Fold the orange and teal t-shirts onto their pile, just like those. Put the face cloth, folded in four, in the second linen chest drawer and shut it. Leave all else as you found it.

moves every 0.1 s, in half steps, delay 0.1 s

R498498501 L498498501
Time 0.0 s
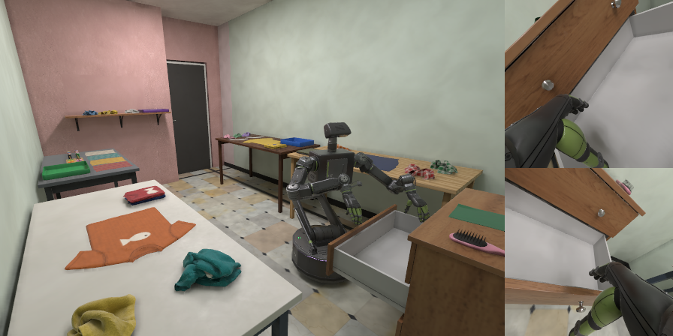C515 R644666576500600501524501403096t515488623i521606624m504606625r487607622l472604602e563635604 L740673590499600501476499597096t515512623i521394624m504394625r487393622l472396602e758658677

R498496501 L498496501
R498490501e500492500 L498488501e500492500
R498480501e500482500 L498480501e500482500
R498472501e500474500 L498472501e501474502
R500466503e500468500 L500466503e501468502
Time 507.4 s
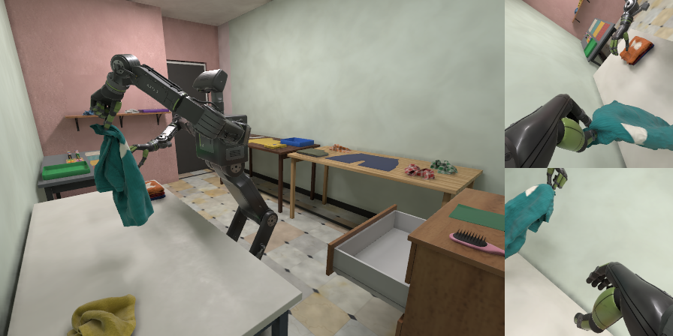C515 R345576562472575440456435438059t515510624i521584625m504584625r488585622l472587609e375534679 L377519461472594480571505429000t515463624i517448626m506455562r490457556l478458551e467515452

R502476466493512478500 L508498504490528493500
R503476463492512476500 L508498504490530493500
R503474460491512474500 L508498504490532493500
R504474458491512474500 L508498504490532493500
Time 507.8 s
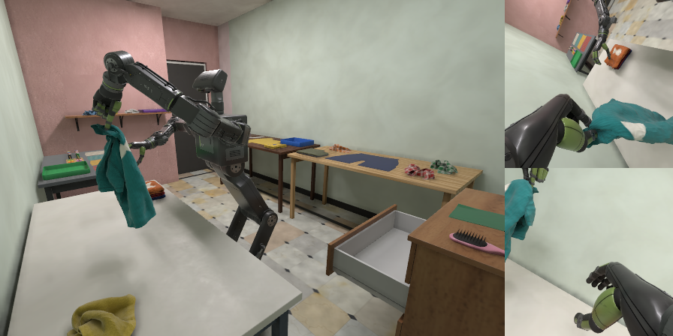C515 R345571554480576438441440445059t515510624i521584625m504584625r488585622l472587609e368538673 L378519461472594479554497416000t515463624i517448626m506455562r490457556l478458551e463514454

R505474456493512473500 L508498504490532493500
R504472455492512471500 L508500504490534493500
R504470455492514471500 L509500506489536491500
R503472456490514473500 L509500506489536491500
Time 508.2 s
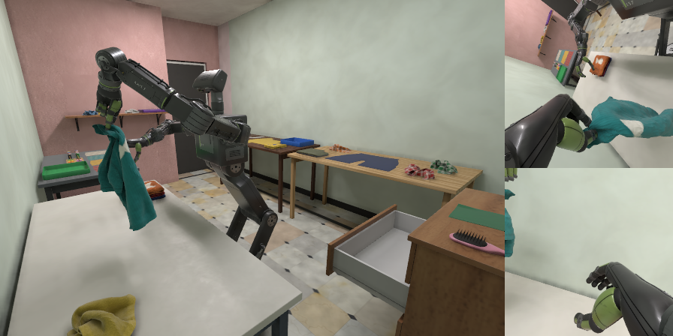C515 R346566545490576435425451455059t515510624i521584625m504584625r488585622l472587609e359541664 L379519462472593479532488406000t516463624i517448626m506455562r490457556l478458551e457512456

R504472455490514473500 L509498506490534493500e476482518
R503472456492514471500 L511500505490534493500i509539476e480482517
R505472456493512473500 L511498505489534491500e483480520
R505474459491512474500 L508500504489534491500e481476521
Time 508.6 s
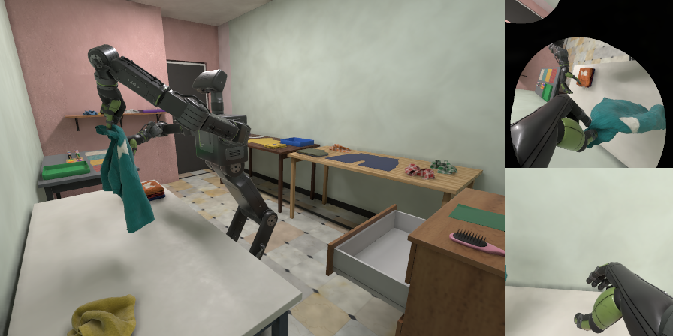C515 R346560535499573431412466466059t515510624i521584625m504584625r488585622l472587609e351543651 L380520463471593479505479402000t516463624i516448626m506455562r490457556l478458551e452509460

R503476460491512474500 L506500505490532493500t505461479i509539475e485478521
R504476462492512476500e479494448 L508500504491530494500e487480517
R504476462493510478500 L508498504491528494500e494474519
R504478465492510479500 L508498504491526494500e498466521
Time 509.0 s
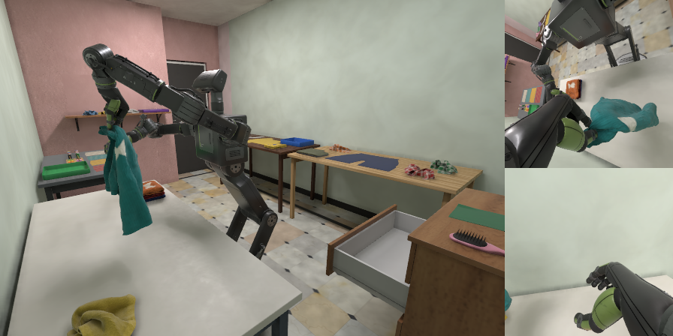C515 R347555526506568427405482476059t515510624i521584625m504584625r488585622l472587609e346543639 L381520464471593478480472406000t516463624i517448626m506455562r490457556l478458551e449504464

R503482470493510480500 L508498504491524494500e499466523
R503482473494508482500 L506498505492522496500e497472520
R502484476494508485500 L506498505494520495500e497480520
R502490486497504492500 Le496486515
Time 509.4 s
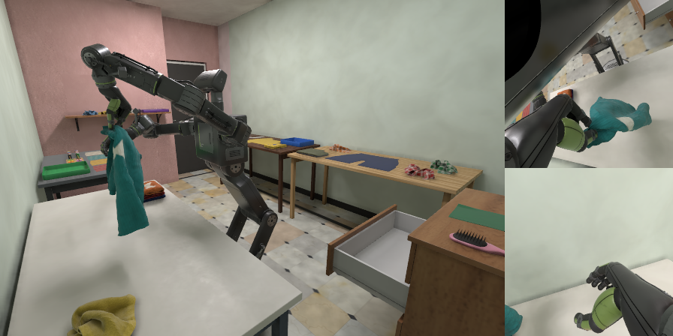C515 R347551519511563423402496483059t515510624i521584625m504584625r488585622l472587609e343542630 L382520464470593478463467413000t516463624i517448626m506455562r490457556l478458551e450497467

hold
R503496500500500500500
hold
hold
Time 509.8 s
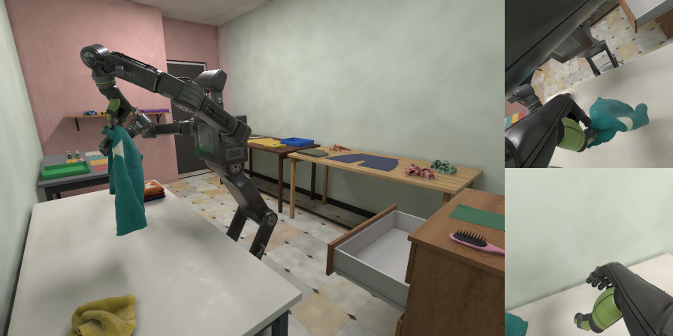C515 R347550517512562422401500485059t515510624i521584625m504584625r488585622l472587609e343542628 L383520464470593478458467416000t516463624i517448626m506455562r490457556l478458551e449495469

hold
hold
hold
L504498502498502501500
hold
